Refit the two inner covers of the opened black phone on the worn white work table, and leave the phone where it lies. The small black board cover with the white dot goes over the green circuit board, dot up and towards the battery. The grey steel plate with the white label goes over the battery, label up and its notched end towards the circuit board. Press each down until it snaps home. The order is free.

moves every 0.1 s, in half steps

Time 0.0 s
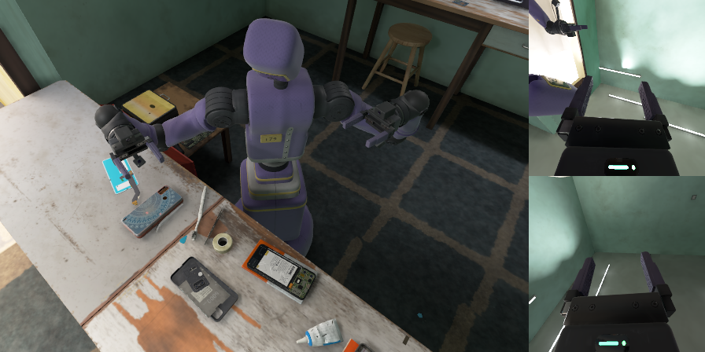C552 R435632356563507422578503563068e418674423 L553628379415507448552492415068e603672430

R501498502 L501500502
R503496501499500498500
R509490501498496494500
R522476501493488486500
R534460501489480474500 L501498504
R542444500489474462500e497494484
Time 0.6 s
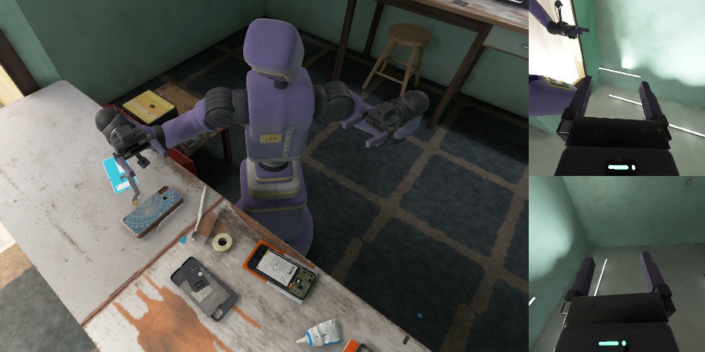C552 R440627356569496428572498569068e418674420 L553628379415507448552493415068e603672430

R545432501489468451500e495490480
R539420503494462439500e497492473
R530412502500460426500e498492469
R516412492510458418500e499490466
R498418475522456412500e498486465
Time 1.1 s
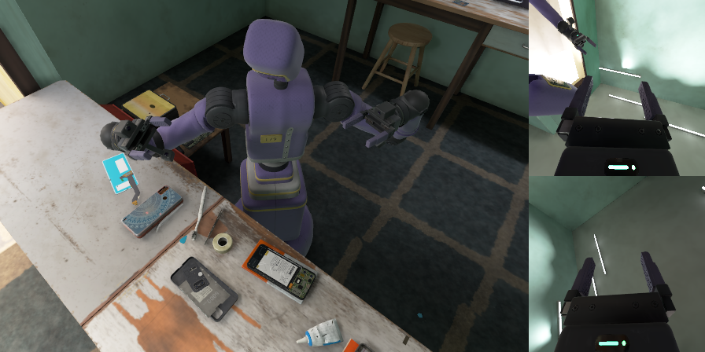C552 R449608355575455451538470587068e417671413 L553628379415507448552493415068e603672430

R484434453539458404500e499484466
R475462422558460404500e499484466
R476498394576464408500e501484466
R486542374591468414500e500478468
R500590367604474422500e499474473
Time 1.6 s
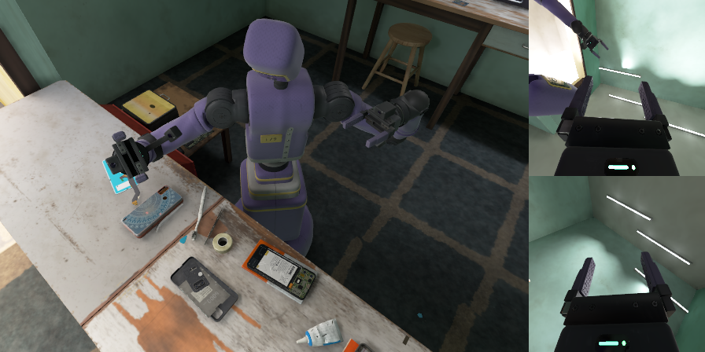C552 R444598334538430440461429558068e417666405 L553628379415507448552492415068e603672430

R518636373619478434500e499474473
R527668400625486446500e501476472
R530682435624492459500
R526670470615496473500
R518646502605498485500e505472471
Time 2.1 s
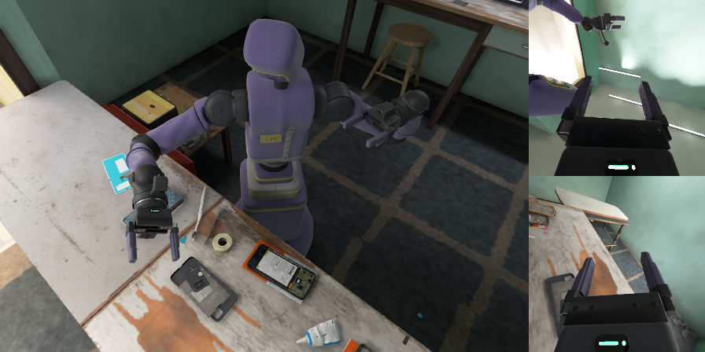C552 R450643306528516405419451468068e417660398 L553628379415507448552492415068e603673430

R513616525592500491500e509476470
R509588539582498497500e510480469
R507566546570496501500e511480471
R504546547560496503500e510482475
R501530546549496502500e509482478
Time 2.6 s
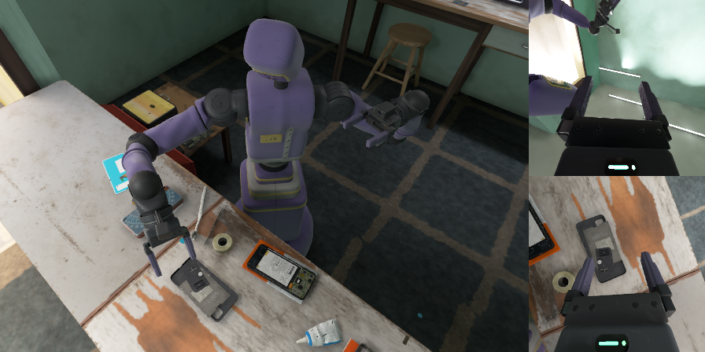C552 R453666316530574441419488443068e419653392 L553628379415507448552492415068e603673430

R499520540539496503500e509488482
R500512532528496503500e509494484
R501506521518496502500e507496489
R499500511
hold
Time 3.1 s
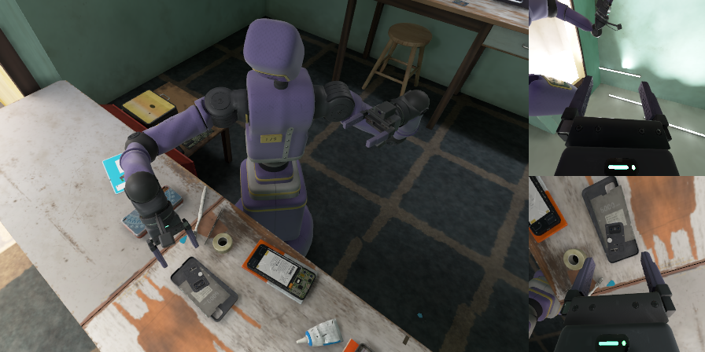C552 R453670323530587461421500439068e420650390 L553628379415507448552493415068e603673430

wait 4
R501498504
hold
hold
hold
L499496503501502502500
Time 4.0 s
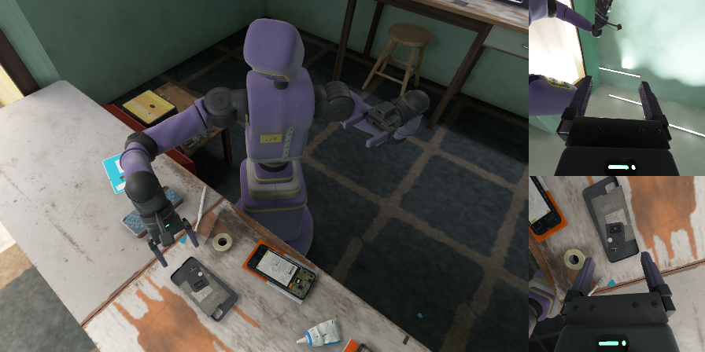C552 R453670323530587460421500439068e419650390 L553628379415507448551493415068e603673430

L494488506501506510500
L489472510502512525500
L484452516505520539500
L484432522510530554500
L491414524517538568500
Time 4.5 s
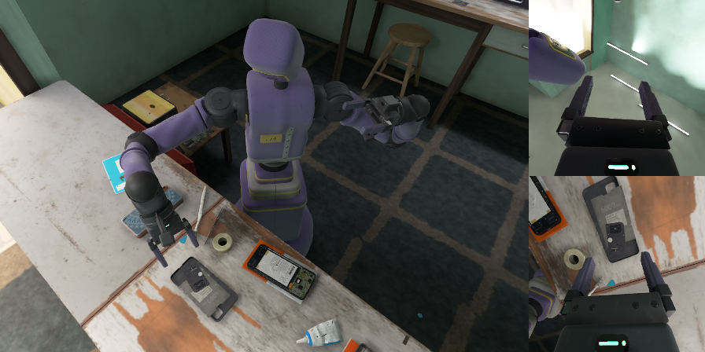C552 R453670323530587460421500439068e419650390 L549615382409479465533514407068e603673426

L507400521528546581500
L525394512540554590500
L544396491552562596500e487506450
L556408460566570598500e486500446
L555428422582576597500e484496440
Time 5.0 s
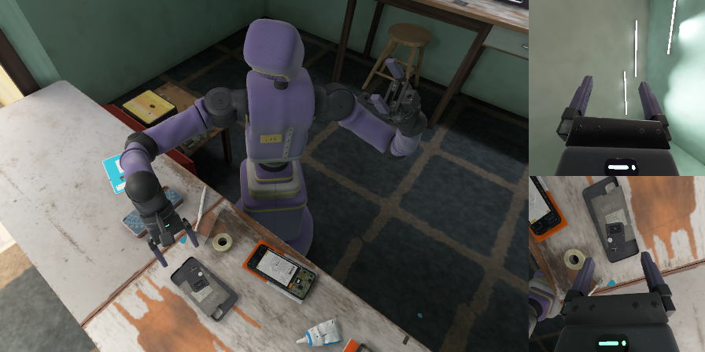C552 R453669323530587460421500439068e419650390 L559589377442420482450552430068e600674414

L536460384598580587500
L501498356612580573500
L455538344623578557500e481476439
L409582354629572538500e477472440
L374622381632560516500e479468446
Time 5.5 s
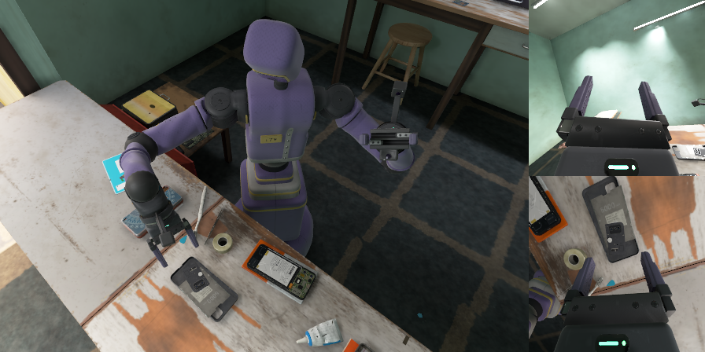C552 R453670323530587460421500439068e419650390 L548598338455445430411526537068e595669397

L363654421627546488500e479464452
L371678462615538465500e482464460
L393686503599532445500e481468464
L427678534584530431500e481470469
L458658555568534428500
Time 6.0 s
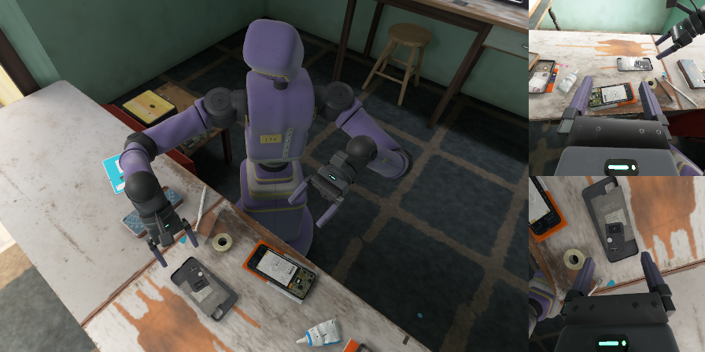C552 R453670323530587460421500439068e419650390 L519645335433541439434503575068e590661387

L482634563555534432500
L499606564542534439500
L511578556534530450500
L516552545525524462500
L511532532517518475500
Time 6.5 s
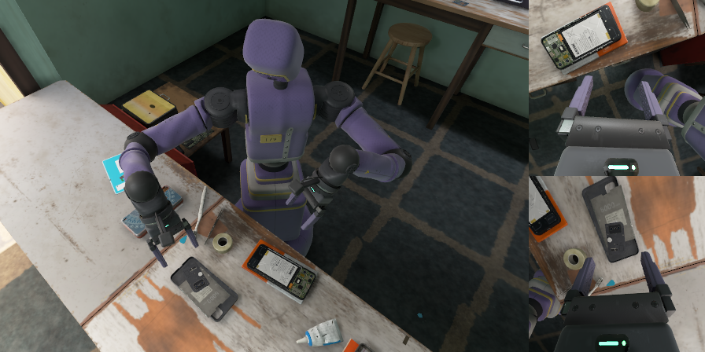C552 R453670323530587460421500439068e419650390 L520668349452584477458501591068e586656383

L506514517511510488500
L505504507
hold
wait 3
L501498504
L502496506
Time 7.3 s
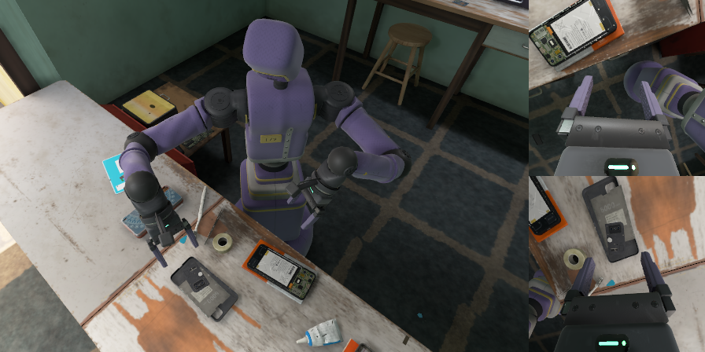C552 R453670323530587460421500439068e419650390 L520670350454587481461499592068e586656382

hold
hold
R507508495501500502480
R515518488500500506500
R526534476498502511500 L503500501
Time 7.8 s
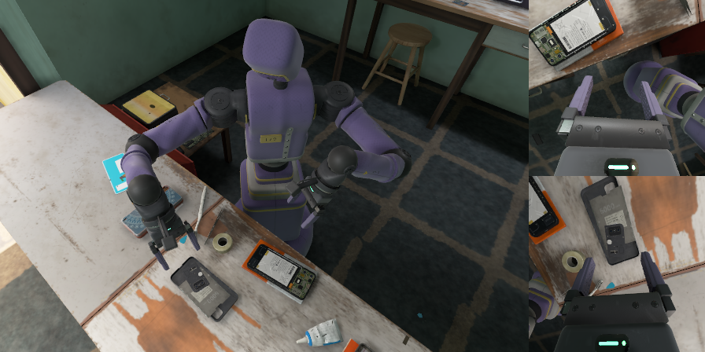C552 R454672321529587461421499439066e421651388 L521669350454587481460500592068e586656382

R534546469498502513500
R532548470498500511500
R524544479497500510500
R514532491
R506518498
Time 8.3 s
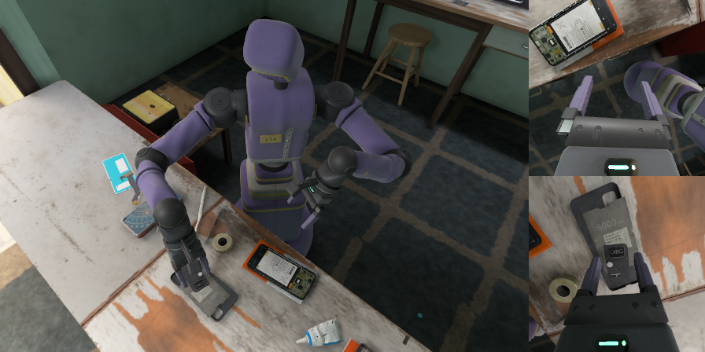C552 R461684314520589459421490440048e426656382 L521670350454587481460499592068e586656382

R503508501501500502500
hold
hold
hold
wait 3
R503496503
